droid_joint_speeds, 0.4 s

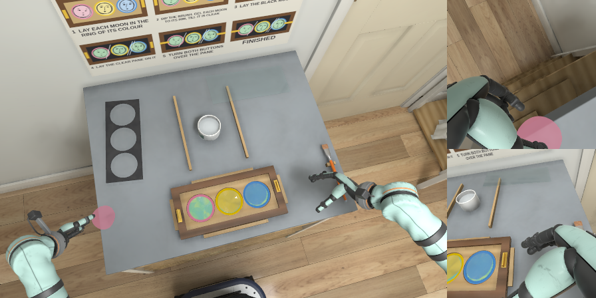R joints -2 67 1 123 96 -66 86, 397 -286 144, -5 77 -63, 88 -27 -39, 81, tips 13 -10 103, 18 89 104, 3 90 105. L joints 18 18 20 92 76 -114 138, 491 323 17, 42 -80 -44, 0 -48 88, 31, tips 13 -9 104, 13 -69 105, 5 -36 62. Torso joints 268. Base. Camera 270 50 980, 33 -14 -93, -24 -97 6

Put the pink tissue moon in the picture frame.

[0.00, 0.00, 0.00, 0.00, 0.00, 0.00, 0.00, 0.00, 0.000, 0.000, 0.000, 0.000, 0.000, 0.000, 0.000, 0.000, 0.000, -0.02, -0.04, 0.00, -0.03, -0.05, 0.10, -0.09, 0.61, 0.000, 0.000, 0.000, 0.000, 0.000, 0.000, 0.000, 0.000, 0.000, 0.000, 0.000, 0.000, 0.000]
